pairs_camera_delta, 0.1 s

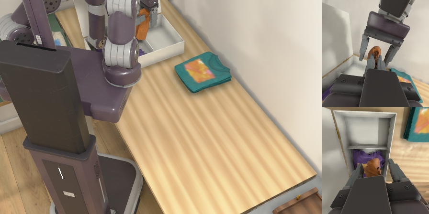R -58 -389 1737, 0 63 78, 63 60 -49, 74. L -85 -386 1710, 77 -49 40, 63 51 -59, 9. Base. Camera 1313, 0 -63 -78

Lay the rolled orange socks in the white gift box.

R: position x=+1 y=-3 z=-2 rotation rx=+0.0 ry=+0.0 rz=+0.0 grip=+4 | L: position x=+0 y=+0 z=+0 rotation rx=+0.2 ry=-0.2 rz=+0.2 grip=-4 | base forward=+0 left=+0 turn_left=+0.0
